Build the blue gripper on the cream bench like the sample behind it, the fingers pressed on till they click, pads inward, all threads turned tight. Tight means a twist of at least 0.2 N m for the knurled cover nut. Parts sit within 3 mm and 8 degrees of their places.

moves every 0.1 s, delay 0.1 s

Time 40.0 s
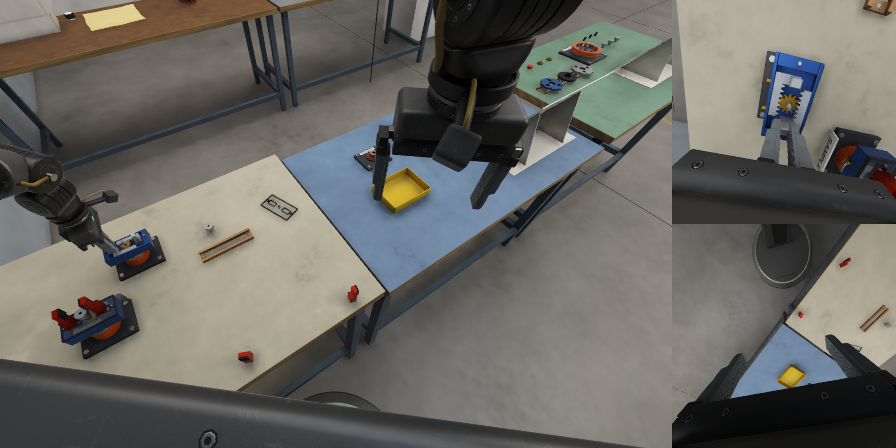C554 R532571314500600500401500512110e581471280 L353671356500600501555501416011e367565306

hold
L500500499500500500510
L500500499499500500509
hold
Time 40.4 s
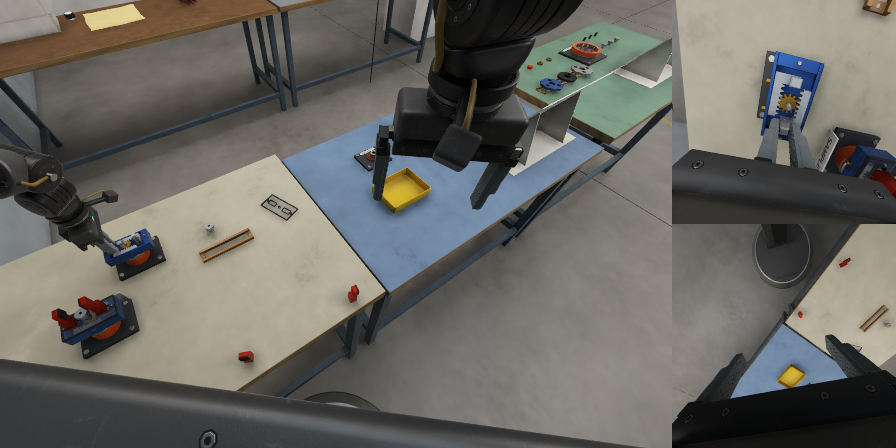C554 R532571314500600500401500512110e581471280 L353671356500600501555501416021e367566306

hold
hold
hold
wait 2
L501487500
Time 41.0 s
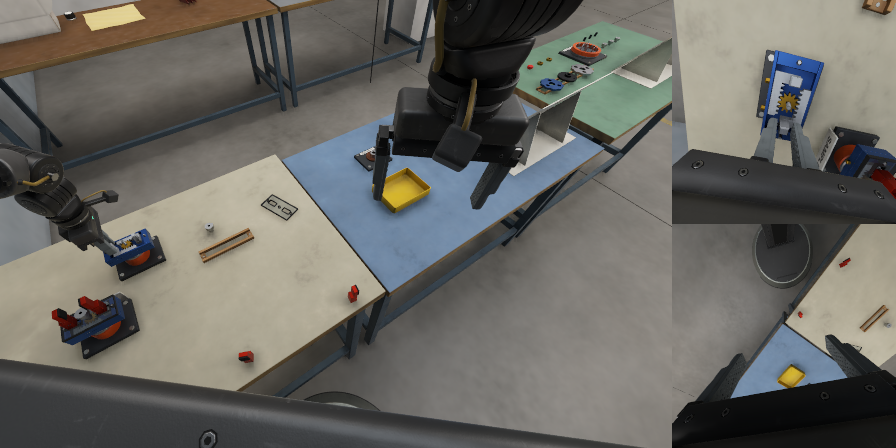C554 R532571314500600500401500512110e581471280 L353671356500600500555500416020e367566306

L502475500500498500500
L507473503501485500500
L513480505500471500500
L518490508500463500500
